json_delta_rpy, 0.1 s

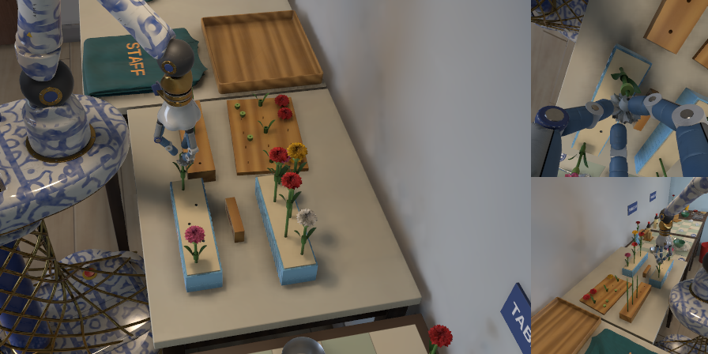R 268 -215 202, 0 0 -100, 91 -42 0, 21, tips 0 -15 145, 18 8 145, -18 9 145. Base. Camera -184 -1195 1225, 40 57 -72, 84 -54 4

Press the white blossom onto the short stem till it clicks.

{"arm": {"position": {"x": 3.9, "y": -15.4, "z": -10.1}, "grip": 0.21, "thumb": {"thumb_x": 0.0, "thumb_y": -5.6, "thumb_z": 1.0}, "index": {"index_x": 3.4, "index_y": 2.1, "index_z": 1.0}, "middle": {"middle_x": -3.8, "middle_y": 2.2, "middle_z": 1.1}}}
